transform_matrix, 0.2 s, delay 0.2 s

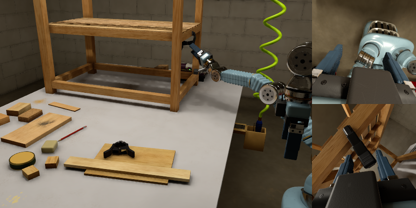R 726 -643 303, 76 -45 47, -2 -74 -68, 53. L 280 248 251, 0 0 -100, 0 -100 0, 94. Camera 391 988 623, 30 -88 -37, -95 -32 1
right matrix: -0.646 -0.018 0.763 0.726 -0.508 -0.736 -0.447 -0.643 0.570 -0.677 0.467 0.303; gripper: 0.053
left matrix: 1.000 0.000 -0.002 0.280 0.000 -1.000 0.001 0.248 -0.002 -0.001 -1.000 0.251; gripper: 0.094

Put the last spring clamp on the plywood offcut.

right matrix: -0.648 -0.018 0.762 0.728 -0.502 -0.742 -0.445 -0.622 0.573 -0.671 0.471 0.312; gripper: 0.037
left matrix: 1.000 0.001 -0.002 0.280 0.001 -1.000 -0.001 0.248 -0.002 0.001 -1.000 0.251
